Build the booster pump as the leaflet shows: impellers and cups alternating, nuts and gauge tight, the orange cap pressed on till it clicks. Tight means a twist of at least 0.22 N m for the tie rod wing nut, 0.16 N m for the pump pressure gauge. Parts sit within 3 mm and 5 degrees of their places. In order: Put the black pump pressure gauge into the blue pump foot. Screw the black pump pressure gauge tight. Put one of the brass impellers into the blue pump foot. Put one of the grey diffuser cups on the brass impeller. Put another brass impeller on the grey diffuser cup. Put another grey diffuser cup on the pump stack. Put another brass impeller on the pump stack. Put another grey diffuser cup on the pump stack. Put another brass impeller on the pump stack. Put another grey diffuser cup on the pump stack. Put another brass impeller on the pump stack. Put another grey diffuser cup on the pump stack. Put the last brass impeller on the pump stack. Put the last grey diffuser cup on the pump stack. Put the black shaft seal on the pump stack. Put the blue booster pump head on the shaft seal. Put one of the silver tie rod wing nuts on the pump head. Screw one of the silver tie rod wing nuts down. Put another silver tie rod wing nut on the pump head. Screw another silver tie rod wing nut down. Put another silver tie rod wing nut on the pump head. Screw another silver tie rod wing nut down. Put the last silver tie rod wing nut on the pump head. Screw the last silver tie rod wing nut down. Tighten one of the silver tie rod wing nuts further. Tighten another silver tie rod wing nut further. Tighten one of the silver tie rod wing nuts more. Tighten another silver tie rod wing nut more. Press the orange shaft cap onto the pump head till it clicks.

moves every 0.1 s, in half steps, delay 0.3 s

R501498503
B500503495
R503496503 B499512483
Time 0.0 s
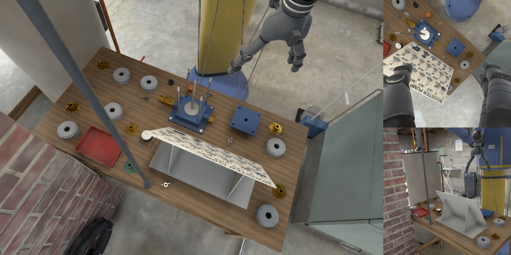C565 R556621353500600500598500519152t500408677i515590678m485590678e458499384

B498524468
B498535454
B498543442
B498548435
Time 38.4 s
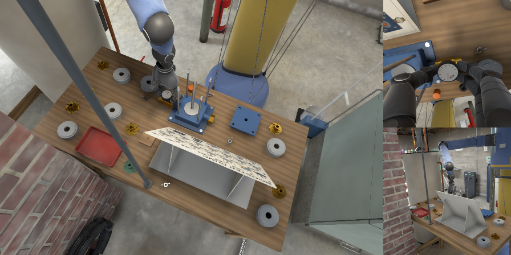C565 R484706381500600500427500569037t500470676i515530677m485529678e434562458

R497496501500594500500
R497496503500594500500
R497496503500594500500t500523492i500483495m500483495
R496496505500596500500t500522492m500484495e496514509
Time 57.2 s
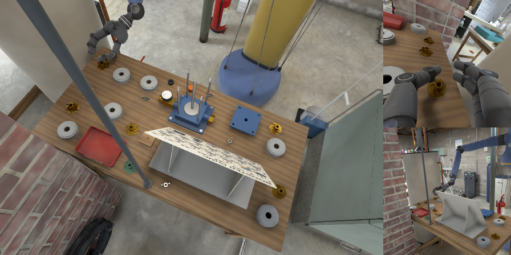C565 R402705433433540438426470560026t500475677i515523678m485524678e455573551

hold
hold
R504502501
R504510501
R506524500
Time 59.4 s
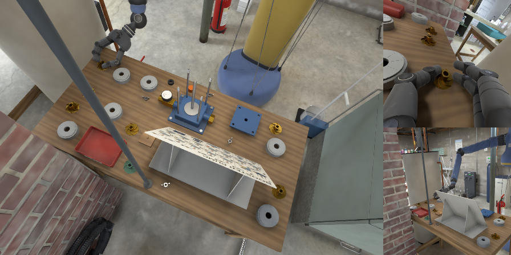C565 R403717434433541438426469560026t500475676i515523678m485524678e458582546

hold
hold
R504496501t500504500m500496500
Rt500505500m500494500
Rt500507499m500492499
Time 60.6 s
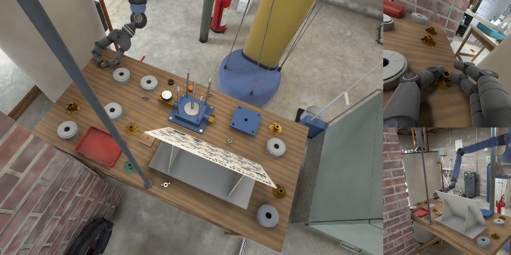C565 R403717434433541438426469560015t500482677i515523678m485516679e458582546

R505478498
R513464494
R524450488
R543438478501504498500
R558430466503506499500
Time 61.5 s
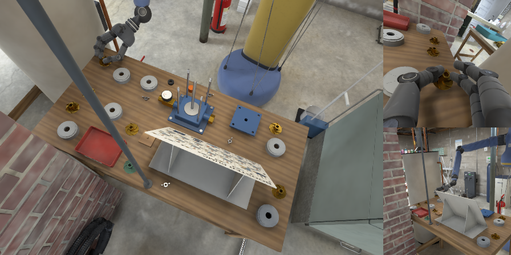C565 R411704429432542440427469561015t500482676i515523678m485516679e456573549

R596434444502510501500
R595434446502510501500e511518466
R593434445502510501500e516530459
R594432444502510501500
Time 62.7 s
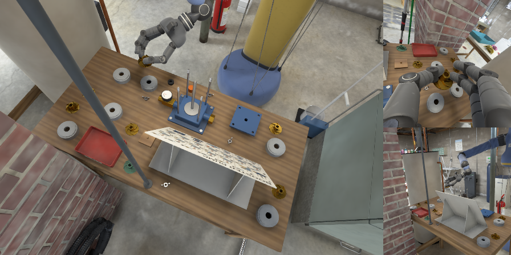C565 R467664396422544455439466572015t500482676i515523678m485516679e467599533

R594462450500510504500
R602470445500510506500
R605484442500510506500
R598494445499508504500
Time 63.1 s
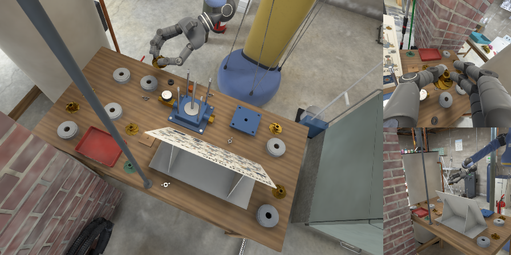C565 R482654386419544460444466576015t500482676i515523678m485516679e487626521

R582504454499506504500
R560506467499504504500
R539502481499502502500
R523498490
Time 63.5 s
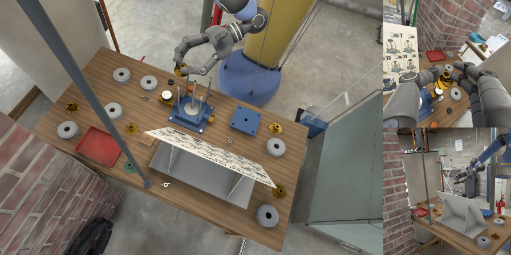C565 R503650374416542466450464579015t500482676i515523678m485516679e507636504

R511498498
hold
hold
R504496500
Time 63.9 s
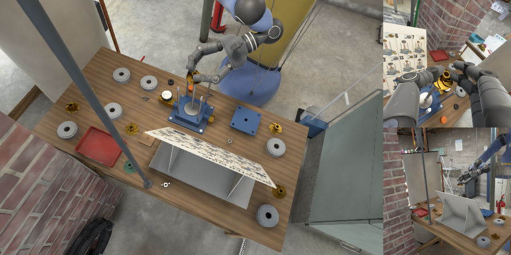C565 R512651369414541468453464580015t500482676i515523678m485516679e513636497

R504498500
R504502500
R503506497503500499500
R503508497
R504508500
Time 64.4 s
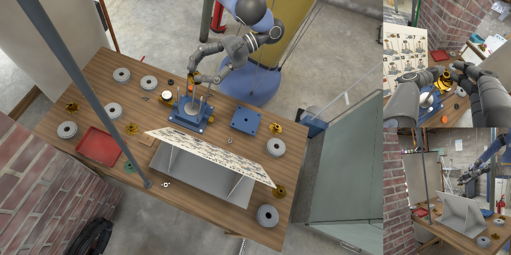C565 R512652369415541468452464580015t500482676i515523678m485516679e513636496

R504508500
R503508499501500498500
R502508501
R504508501
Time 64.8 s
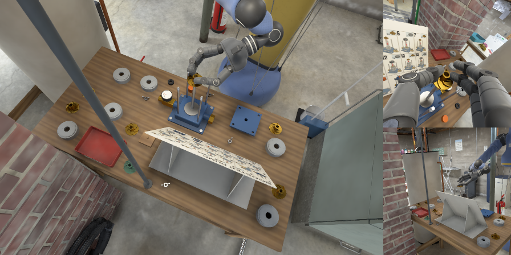C565 R513654368415542468452463580015t500482676i515523678m485516679e514636496

R504508501
R504506501
R504506501
R504506500
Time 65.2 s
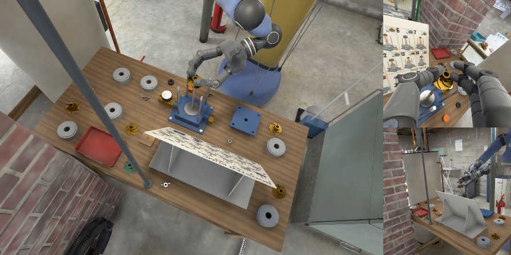C565 R512657368415543469452463580015t500482676i515523678m485516679e514636496

hold
R504498501
hold
hold
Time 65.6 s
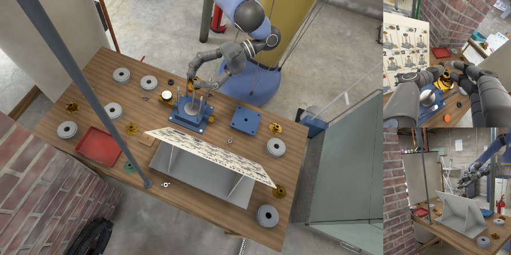C565 R513659368415542468452464580015t500482676i515523678m485516679e514636496

R502502501
R504512501
R504528501
R502544501
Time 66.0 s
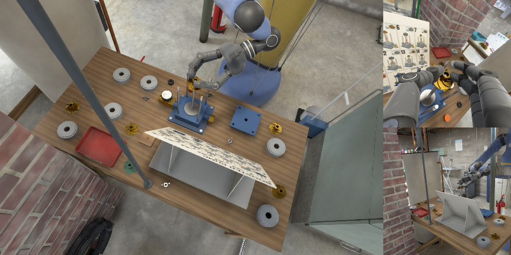C565 R513659368415543468452464580015t500482676i515523678m485516679e514636496

R502562501
R504574501
R504580500
R504582500
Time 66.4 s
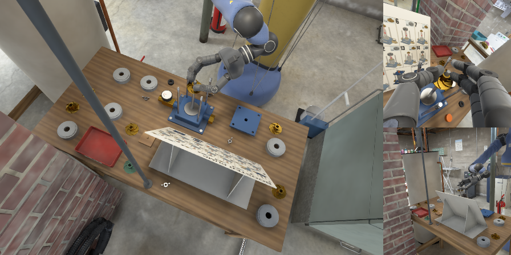C565 R513666368415542469452463580015t500482676i515523678m485516679e513635496

R504582501
R504578501501500498500
R504570501
R503556499
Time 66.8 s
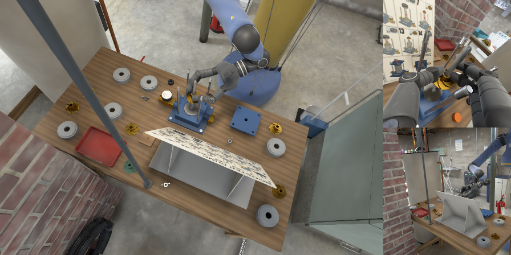C565 R513684368415542469453463580015t500482676i515523678m485516679e512631493

R502540501
R504522501
R504508501
hold
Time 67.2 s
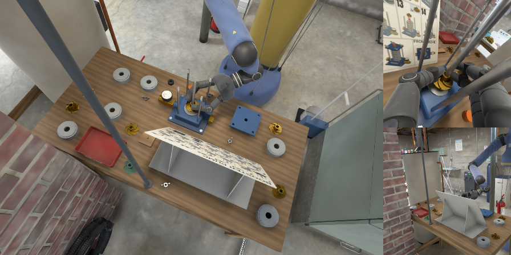C565 R512700368414541469453463580014t500483676i515523678m485516679e514627488

hold
R504496501t500499500m500499500
Rt500501500m500499500
R504494501t500499500i500502500m500501500
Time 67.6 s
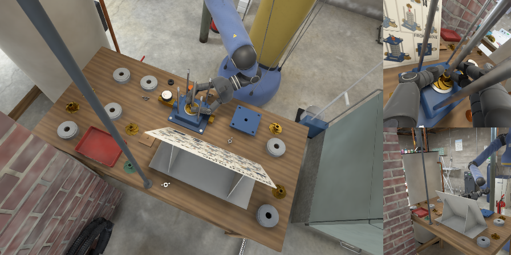C565 R512704368415542469452463580014t500483676i515523678m485516679e515627487

Rt500498500i500503500m500502500
R502490501t500496499i500505500m500503499
R502480501t500494500i500505500m500508499
R502456501i500501500m500507499
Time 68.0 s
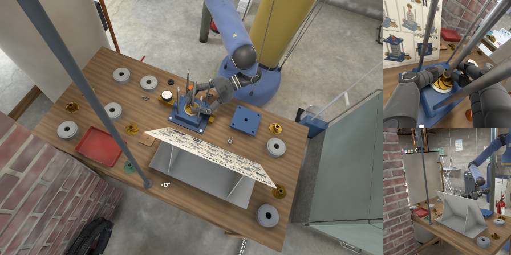C565 R513703368415542469452463580017t500481677i515524678m485518679e515627487

R504434501t500496500i500498500m500504500e487506517
R504412501t500498500i500496500e488512521
R502398501e493514519
R502390501e499514515
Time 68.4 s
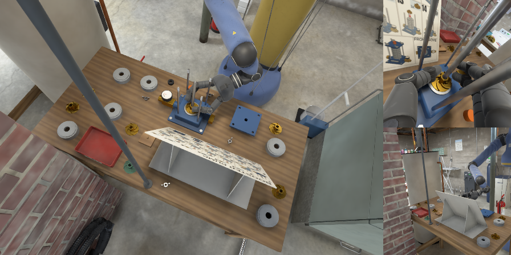C565 R513699368415543468452463580028t500476676i515529678m485524678e514628489

R504390501e505514510
R504394500e507512505
R504404500e507508498
R504428501
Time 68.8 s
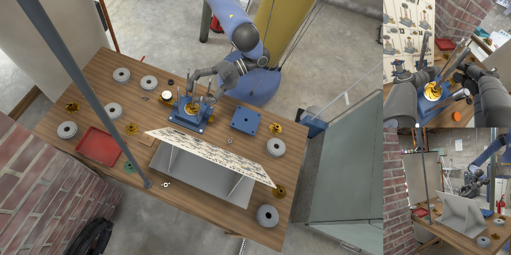C565 R512678368416544469452464580029t500474676i515525678m485525678e512632495

R504454501
R504478500
R504490500
hold
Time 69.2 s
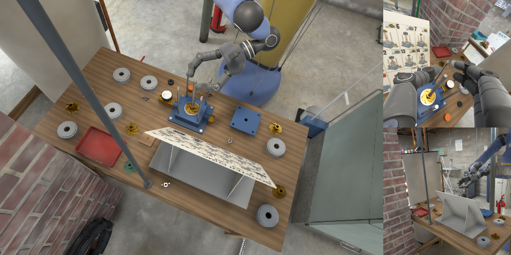C565 R512658368416544469452464580028t500474676i515525678m485525678e514636496

hold
R504490501t500495500i500505500m500504500
R501482503t500487500i500513500m500513500
R491476507499502502500t500480500i500521500m500520500
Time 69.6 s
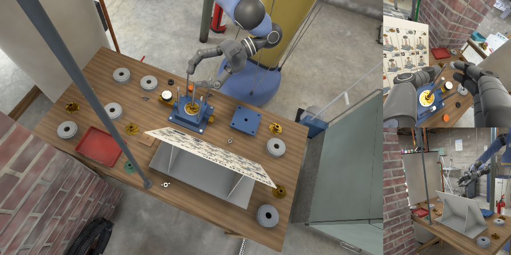C565 R512656368415543469452463580028t500474676i515525678m485525678e514636496

R477472515497504501500t500476500i500525500m500525500
R458472527496506499500t500474500i500526500m500527500
R441476538496506499500t500478500i500522500m500522499
R425484546494508498500t500487500
